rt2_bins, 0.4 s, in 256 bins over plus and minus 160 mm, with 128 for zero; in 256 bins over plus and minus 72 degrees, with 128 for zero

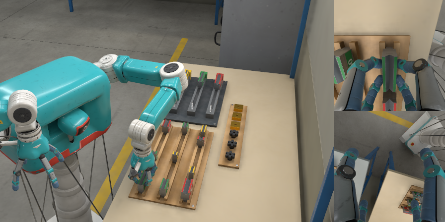R 375 -294 1144, 0 -1 -100, 0 100 -1, 126, tips 0 -73 123, 72 0 123, 0 72 123, -72 0 123. L 443 41 907, -1 -1 -100, -33 -95 1, 30, tips 0 22 123, 21 0 123, 0 -22 122, -22 0 123. Base. Camera 1140 -657 1871, -53 63 -56, 77 64 0

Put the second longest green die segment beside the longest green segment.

0 128 128 128 128 128 128 0 128 128 128 128 128 128 128 128 128 128 128 128 128 128 128 128 128 128 227 128 124 126 122 128 124 128 134 124 134 128 123 128 128 128
